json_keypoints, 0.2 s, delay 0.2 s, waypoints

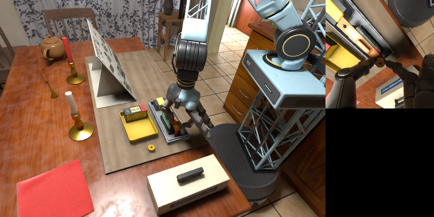R 548 239 108, 1 0 -100, -88 47 -1, 31, tips 0 -28 176, 30 120 161, 0 26 178, -30 124 157. Camera 680 741 648, -10 -72 -68, -100 7 7
{"arm": {"points": [546.9, 239.0, 228.0, 570.2, 227.2, 108.1, 525.6, 251.2, 107.8], "thumb": [0.0, -28.0, 175.5], "index": [30.3, 120.2, 160.9], "middle": [0.0, 26.0, 177.7], "ring": [-30.3, 124.2, 157.0]}}

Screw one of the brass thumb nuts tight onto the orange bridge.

{"arm": {"points": [546.5, 241.1, 226.6, 568.1, 246.3, 106.7, 526.6, 235.7, 106.4], "thumb": [0.0, -24.0, 175.5], "index": [30.3, 125.1, 156.3], "middle": [0.0, 22.0, 177.7], "ring": [-30.3, 123.8, 157.5]}}
